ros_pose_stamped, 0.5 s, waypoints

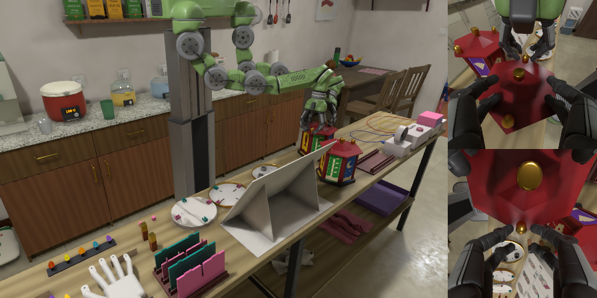R 522 133 172, 0 -18 -98, 100 0 0, 27, tips 19 -22 146, 18 21 146, -18 21 146, -18 -21 146. L 521 251 180, 5 -82 -57, -100 -7 0, 80, tips 19 48 147, 18 -48 146, -18 -48 147, -18 49 147. Base. Camera 929 -1106 709, -53 71 -46, 80 60 0
right_pose: {position: {x: 0.5216, y: 0.1331, z: 0.1716}, orientation: {x: 0.704, y: 0.704, z: -0.064, w: 0.063}}
right_gripper: {position: 0.0267}
right_thumb: {thumb_x: 0.0191, thumb_y: -0.0216, thumb_z: 0.1460}
right_index: {index_x: 0.0184, index_y: 0.0211, index_z: 0.1464}
right_middle: {middle_x: -0.0184, middle_y: 0.0211, middle_z: 0.1462}
right_ring: {ring_x: -0.0184, ring_y: -0.0210, ring_z: 0.1463}
left_pose: {position: {x: 0.5210, y: 0.2510, z: 0.1801}, orientation: {x: 0.647, y: -0.606, z: 0.338, w: 0.316}}
left_gripper: {position: 0.0798}
left_thumb: {thumb_x: 0.0189, thumb_y: 0.0482, thumb_z: 0.1469}
left_index: {index_x: 0.0184, index_y: -0.0476, index_z: 0.1465}
left_middle: {middle_x: -0.0184, middle_y: -0.0477, middle_z: 0.1465}
left_ring: {ring_x: -0.0184, ring_y: 0.0490, ring_z: 0.1466}
base: {forward: 0.0000, left: 0.0000, turn_left: 0.000}

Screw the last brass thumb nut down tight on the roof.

right_pose: {position: {x: 0.5215, y: 0.1354, z: 0.1716}, orientation: {x: 0.705, y: 0.704, z: -0.064, w: 0.063}}
right_gripper: {position: 0.0167}
right_thumb: {thumb_x: 0.0183, thumb_y: -0.0162, thumb_z: 0.1460}
right_index: {index_x: 0.0184, index_y: 0.0156, index_z: 0.1464}
right_middle: {middle_x: -0.0184, middle_y: 0.0156, middle_z: 0.1462}
right_ring: {ring_x: -0.0184, ring_y: -0.0155, ring_z: 0.1463}
left_pose: {position: {x: 0.5200, y: 0.2505, z: 0.1761}, orientation: {x: 0.646, y: -0.606, z: 0.338, w: 0.317}}
left_thumb: {thumb_x: 0.0188, thumb_y: 0.0484, thumb_z: 0.1469}
left_index: {index_x: 0.0184, index_y: -0.0481, index_z: 0.1464}
left_middle: {middle_x: -0.0184, middle_y: -0.0453, middle_z: 0.1467}
left_ring: {ring_x: -0.0184, ring_y: 0.0460, ring_z: 0.1464}
base: {forward: 0.0001, left: 0.0001, turn_left: 0.000}
